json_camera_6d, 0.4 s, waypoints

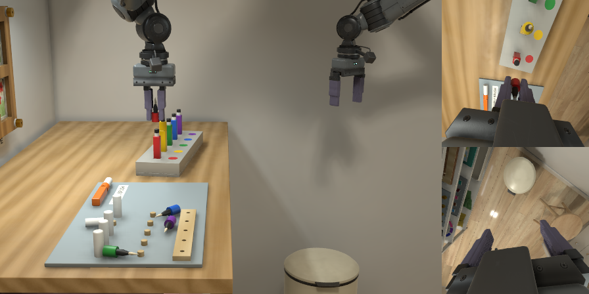R 365 -138 1753, -1 97 25, 77 -15 62, 94. L -158 -78 1457, 0 97 25, 100 1 -4, 18. Base. Camera 437, 0 -97 -25
{"right": {"position": [0.365, -0.138, 1.753], "rotation": [-0.641, -0.194, 0.742, 0.767, -0.152, 0.623], "gripper": 0.094}, "left": {"position": [-0.158, -0.078, 1.457], "rotation": [0.038, -0.245, 0.969, 0.999, 0.011, -0.036], "gripper": 0.018}, "base": [0.000, 0.000, 0.000]}

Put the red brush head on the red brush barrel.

{"right": {"position": [0.366, -0.138, 1.753], "rotation": [-0.641, -0.193, 0.743, 0.767, -0.152, 0.623], "gripper": 0.094}, "left": {"position": [-0.160, -0.080, 1.490], "rotation": [-0.412, -0.225, 0.883, 0.911, -0.100, 0.400], "gripper": 0.012}, "base": [0.000, 0.000, 0.000]}
